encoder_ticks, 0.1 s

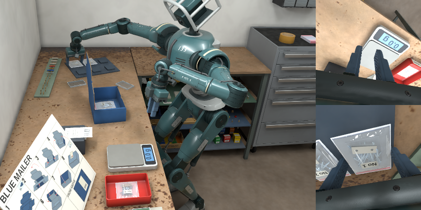R joints 93 68 -111 57 80 -72 81, 460 -670 25, 0 -35 -94, 100 3 -1, 81. L joints 103 71 -88 123 92 -93 52, 403 290 172, 20 0 -98, 1 100 0, 24. Torso joints 316. Base. Camera 1006 1362 913, -44 -75 -50, -88 48 6
3107,2827,785,2694,2958,1231,2970,81,3225,2851,1047,3445,3100,994,2636,24,316,0,0,2048

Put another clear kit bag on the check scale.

3186,2835,752,2708,2959,1185,2958,77,3226,2852,1048,3445,3102,993,2636,24,315,0,0,2048
